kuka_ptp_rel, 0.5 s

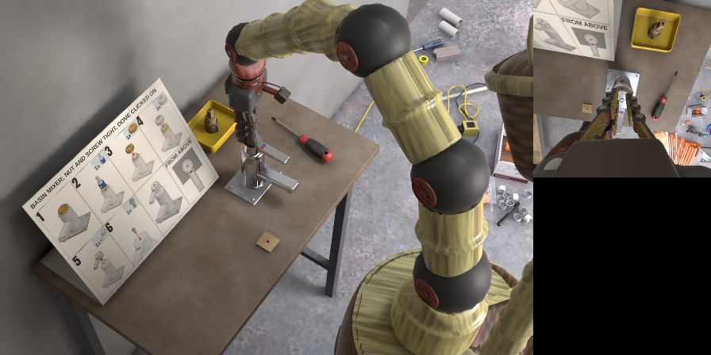R joints 37 16 30 87 0 46 -30, 495 -355 180, 0 0 -100, -13 -99 0, 14. Torso joints 267. Base. Camera 171 661 1493, 16 -56 -81, -96 -27 0

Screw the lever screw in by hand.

PTP_REL {A1 -0.16, A2 -0.85, A3 0.42, A4 0.93, A5 0.47, A6 -0.69, A7 -62.27}
